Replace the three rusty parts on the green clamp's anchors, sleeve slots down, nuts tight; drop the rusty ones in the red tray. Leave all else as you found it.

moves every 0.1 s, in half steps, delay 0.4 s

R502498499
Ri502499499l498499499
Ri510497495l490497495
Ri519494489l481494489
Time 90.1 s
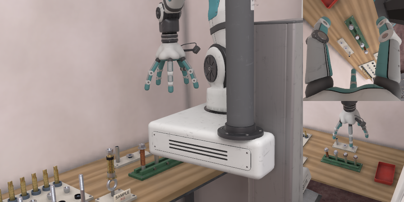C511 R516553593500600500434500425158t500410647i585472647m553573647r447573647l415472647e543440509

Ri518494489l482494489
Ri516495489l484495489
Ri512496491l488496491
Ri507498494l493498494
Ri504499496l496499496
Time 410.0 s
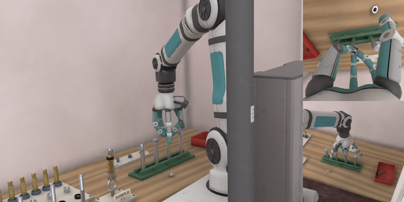C511 R511595586500600500408500540015t500485646i590471645m510514646r492513646l409471644e545491500

R503498500500608500500
R501498502500606500500
R500498500500606500500
R501498502501608502500
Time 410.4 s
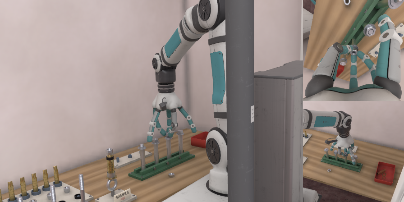C511 R511595586500600500465500594015t500485646i589471645m510513646r491513646l411471645e545491500

R501498502501608502500
R503498500500606500500
R503498500500606500500
R501498502500608500500
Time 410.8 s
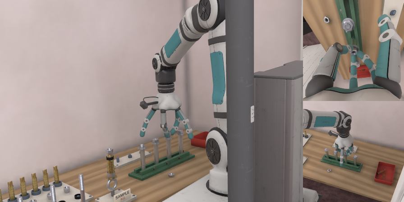C511 R511595586501600500543500590015t500485646i589471645m510513646r491513646l411471645e545491500

R503498500500608500500
R503498500500608500500
R503498500500608500500
R503498500500606500500
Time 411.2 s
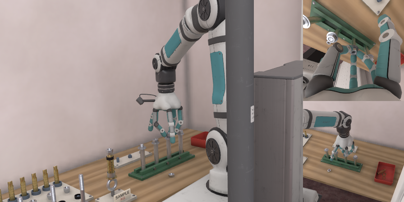C511 R510595586500600500595500532015t500485647i589471645m510513646r491512646l411471645e545491500

R503498500502604499500t500511494m496492496r504493496
R503498500502570499500t500505497m498496498r502497498
R503498500500524500500t500499500m501500500r501500500
R503498500500468500500r500501500
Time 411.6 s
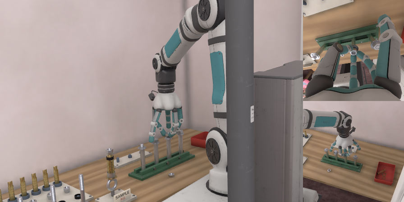C511 R510595586500600500588500453015t500485646i589471645m509513646r491512646l411471645e545491500

R503498500500420500500t500499500m500501500
R502498499500398500500m500501499r500501499
R502500499500394500500t500498500m501502500r500501499
R502500499500392500500t500497499m502502500r499502499
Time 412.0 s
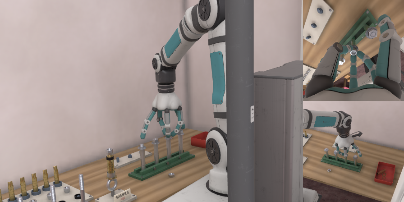C511 R510595586500600500555500417017t500484647i589471645m510514646r490513647l411471645e545491500

R502500499500392500500t500497499m501501500
R502498499500392500500
R500498500500394500500i510497495l490497495
R500500500500394500500i515495491m501501501l487496492
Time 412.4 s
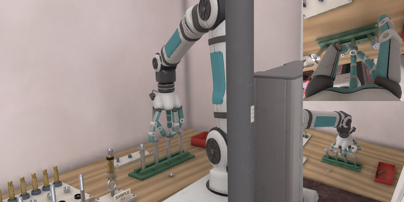C511 R511595586500600500595500469020t500482647i589471645m510515646r490514646l411471645e545491500

R503500500500394500500i515495491r499501501l487496492
R503498500500392500500i513496491l487496491
R502498499500392500500i511497492
R502500499500394500500i507498494l493497494
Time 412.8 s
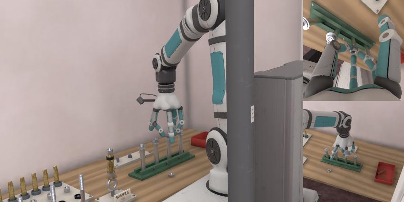C511 R511595586500600500588500547024t500479646i590470645m511516646r488516646l409471644e545491500

R500500500500394500500i504499496l494498495
R500498500500394500500i503499497
R502498499499392498500
R502498499500392500500i504499497
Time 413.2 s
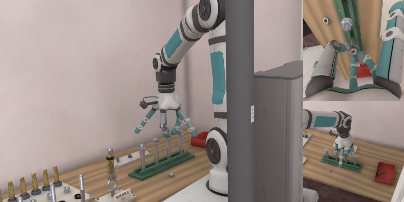C511 R511595586500600500527500596026t500479646i608464633m512517647r488517647l393465634e545491500

R500500500500394500500
R503500500500394500500i502500498
R503500500500394500500
R502498499500394500500
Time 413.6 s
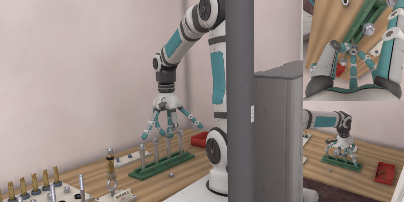C511 R510595586500600500459500591026t500479646i610464632m512517647r488517647l387463629e545491500

R500498500500392500500
R500498500502392499500
R502500499502394499500
R502498499500394500500
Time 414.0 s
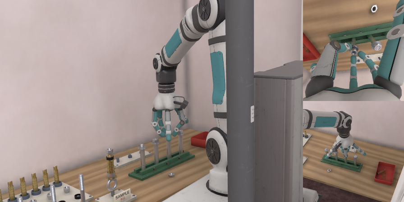C511 R511595586500600500403500525026t500479646i613464629m512517647r488517647l387463629e545491500

R502498499500394500500
R502500499500394500500
R502500499500392500500t500502501m498497500r502497500
R500498500500392500500t500504501m497496500r503495500
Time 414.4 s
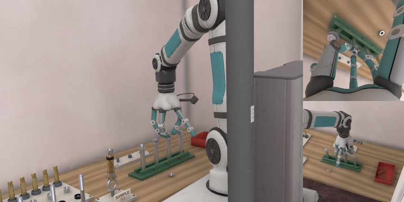C511 R511595586500600500415500447026t500479646i613464629m512517647r488517647l387463629e545491500

R501498502500414500500m497496500r503495500
R503500500500456500500t500506500m497495500r504495500
Rt500503498i499500501m499498498r502497498
R502498499t500507495i496501504m496495496r505494495l503501503
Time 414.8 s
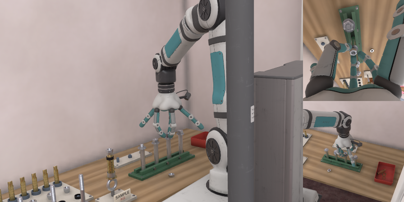C511 R511595586500600500479500402025t500479646i613464629m512517647r488517647l387463629e545491500

Rt500511492i494502505m494492493r507491492l506502505
R500498500500520500500t500508495i494502505m496495496r505493495l506502505
R500498500500562500500i494502505m497495497l506502505
R500496500500594500500i494502505m496495497l506502505
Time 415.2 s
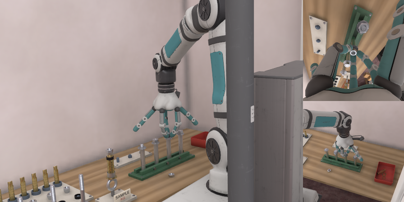C511 R511595586500600500518500402017t500483647i613464629m509513647r490514648l387463629e545491500

R502496499501606502500t500509495i494502505m494494496r504491495l506502505
R503498500501608502500t500510494i494502504m493493495r505490494l506502504
R501498502500608500500t500511494i494502504l506502504
R501496502500606500500
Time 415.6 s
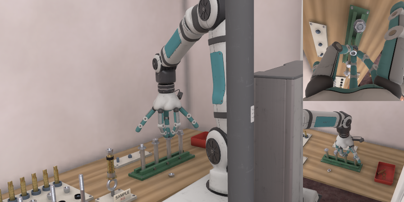C511 R511595586500600500498500400015t500484645i607466635m509512646r491514646l393465634e545491500

R501496502500606500500t500510495i495501503r505489494l506502503
R501496502500608500500
R501498502500608500500
R501498502500606500500i498501501m492494495l505501502
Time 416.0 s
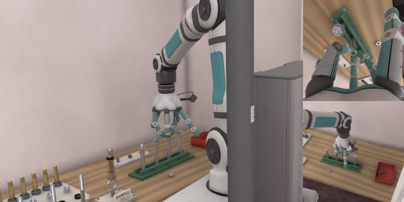C511 R511595586500600500427500432015t500485645i599468640m509512646r491514646l401468640e545491500

R503496500500606500500
R503498500500608500500
R503498500501608502500i498501501r504489494l502501501
R503496500501608502500
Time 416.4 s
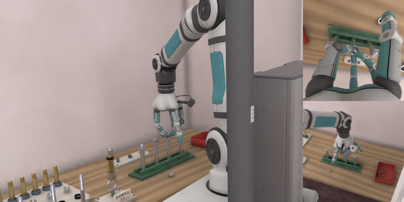C511 R510595586500600500400500505015t500485646i595469643m510512646r491513646l406470643e545491500

R503498500500606500500
R503498500500606500500
R503496500500608500500i498500501
R503498500500608500500
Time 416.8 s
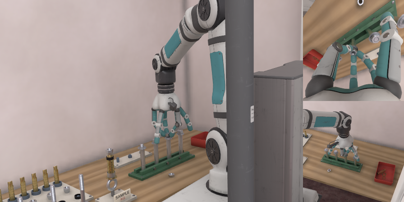C511 R510596586500600500434500575015t500485646i593470644m509512646r491513646l410470644e545491500

R504498499500606500500
R504496499500606500500
R504498499500608500500
R504498499500608500500
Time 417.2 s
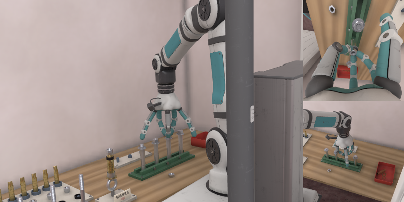C511 R510596586500600500509500600015t500485646i592470644m509512645r491513646l411471645e545491500

R503498498500608500500
R503498498500608500500
R503498498500606500500
R503498498500606500500
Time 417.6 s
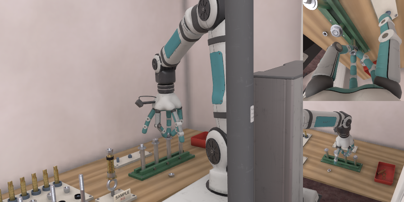C511 R510596586500600500578500563014t500484646i591470645m508512645r490513646l411471645e545491500

R502498499500608500500
R502496499500608500500
R502496499500600500500t500508496m495496497r504492495
R502498499501560502500t500503499m498499499r501497499
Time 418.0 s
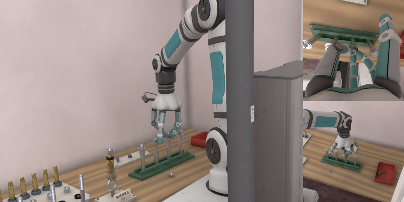C511 R511596586500600500599500488014t500484646i591470645m508512645r490513646l411471645e545491500

R502498499500512500500t500499500m501500500r500501500
R500496500500458500500m501500500
R500498500500416500500t500499499m501501499r500501499
R502498499500396500500m501501499r499501499
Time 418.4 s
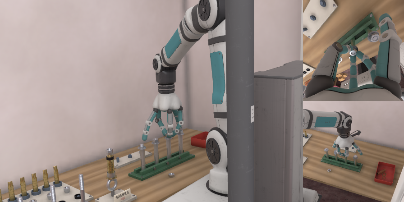C511 R511596586500600500562500421015t500484646i591470645m508512645r490513646l411471645e545491500

R502500499500392500500t500498500m501502500r498502500
R502500499500392500500t500498500m501501500
R502500499500394500500m501501500
R500498500500394500500t500499500i511497494m501501500r499501500l489496494
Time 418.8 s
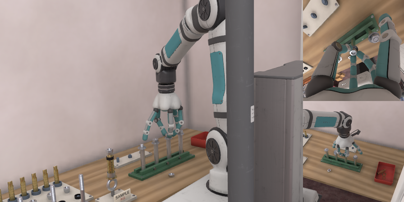C511 R511595586500600500578500438018t500482646i591470645m509514646r489514647l411471645e545491500

R500498500500392500500i513496492m502502501l487496492
R502498499500392500500t500499501i512496492r500501500l483495490
R502500499500394500500i508497494l486495490
R502500499500394500500i509497493l490497492
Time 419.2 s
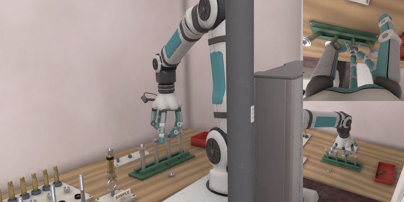C511 R511596586500600500600500503022t500481646i591470645m510515646r488516646l411471645e545491500

R503500500500394500500i509497493l495498495
R503498500500392500500l496499496
R500498500500392500500l496499496
R500498500500394500500
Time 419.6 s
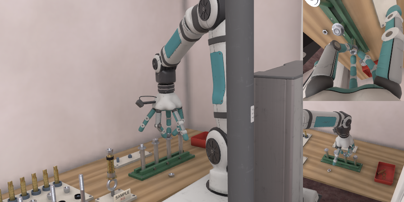C511 R511595586500600500560500580025t500479647i604466637m512517646r488517646l393465634e545491500

R502498499500394500500i502499498
R502500499500394500500
R502500499500394500500
R500500500500392500500i501500499
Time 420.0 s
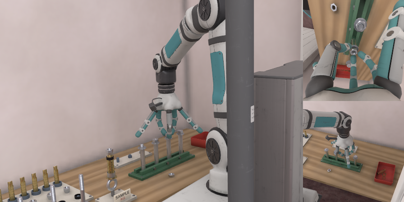C511 R511595586500600500483500599025t500479647i611464631m512517646r488517646l391465633e545491500

R500498500500392500500
R502498499500394500500
R503498500502394499500i502500498
R503500500502394499500
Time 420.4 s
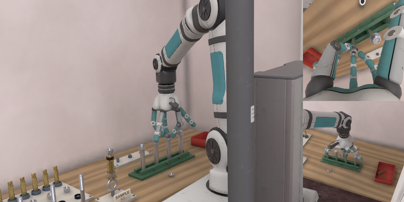C511 R511596586500600500418500557025t500479647i612463630m512517646r488517646l392465633e545491500

R502500499500392500500
R502498499500392500500i503499497
R500498500500394500500
R500498500500394500500t500501500i502499498
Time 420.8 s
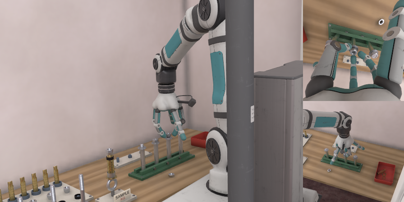C511 R511595586500600500402500481025t500479647i611464631m512517646r488517646l392465633e545491500

R502500499500394500500t500505500m498497500r502497500
R502500499500394500500t500506500m498496500r503496500
R502498499500420500500t500506500m497496500
R502498499500464500500t500501500m497496500r503496500
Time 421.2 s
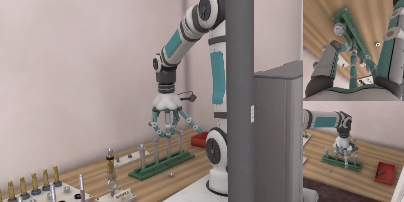C511 R511595586500600500446500416025t500479647i611464631m512517646r488517646l392465633e545491500

Rt500503498m499499499r501499499
Rt500508496i499500500m497495497r504496497l497499497
R501500502t500513493i496501503m495492494r507493494l501500500
R501498502500528500500t500514492i494502506m494491494r508491494l503501503
